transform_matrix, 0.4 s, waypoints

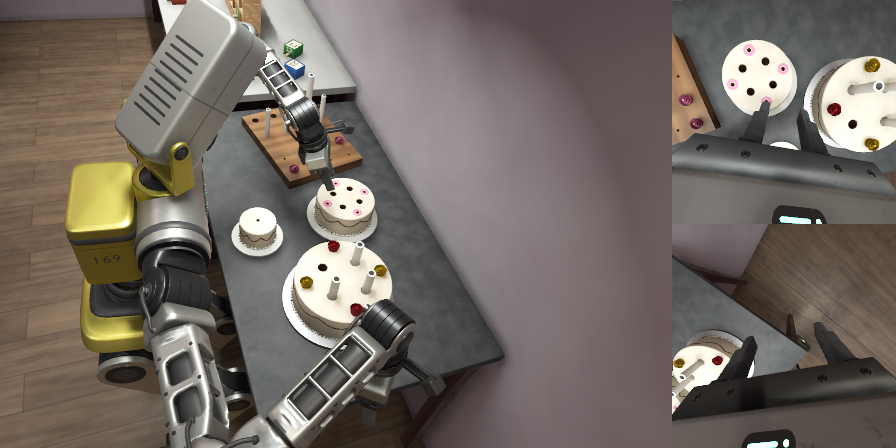R 360 -404 268, 12 -8 -99, -57 -82 0, 80. L 418 165 217, 40 -7 -91, -24 -97 -3, 39. Base. Camera 105 -681 1062, 26 62 -74, 96 -23 14
right matrix: 0.811 -0.574 0.116 0.360 -0.569 -0.819 -0.076 -0.404 0.138 -0.004 -0.990 0.268; gripper: 0.080
left matrix: 0.885 -0.236 0.402 0.418 -0.228 -0.971 -0.068 0.165 0.407 -0.031 -0.913 0.217; gripper: 0.039
base: 0.000 0.000 0.000

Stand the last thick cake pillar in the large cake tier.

right matrix: 0.811 -0.574 0.116 0.360 -0.569 -0.819 -0.077 -0.403 0.139 -0.004 -0.990 0.269
left matrix: 0.874 0.141 0.465 0.440 0.100 -0.989 0.113 0.318 0.476 -0.053 -0.878 0.221
